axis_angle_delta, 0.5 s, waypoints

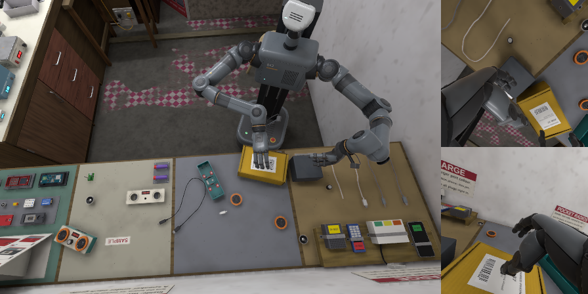R 611 35 162, 38 39 -84, 90 5 43, 76, tips 16 0 124, 28 92 125, 6 92 125, -17 92 121. L 562 236 199, 18 -83 -53, 13 -52 85, 75, tips 17 -1 124, 28 -92 125, 6 -92 124, -17 -93 121. Base. Camera 955 -49 1097, -34 -14 -93, -30 95 -3

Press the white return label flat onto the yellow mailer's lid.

right position: -2.3 -11.4 4.4; rotation: 0.20 0.91 -0.36 7.4; gripper: 7.6; thumb: 0.0 0.0 0.0; index: 0.0 0.0 0.0; middle: 0.0 0.0 0.0; ring: 0.0 0.1 0.0
left position: 0.0 -0.1 0.0; rotation: 0.96 -0.27 0.09 0.1; gripper: 7.5; thumb: 0.0 0.0 0.0; index: 0.0 0.0 0.0; middle: 0.0 0.0 0.0; ring: 0.0 0.0 0.0
base: 0.0 0.0 0.0
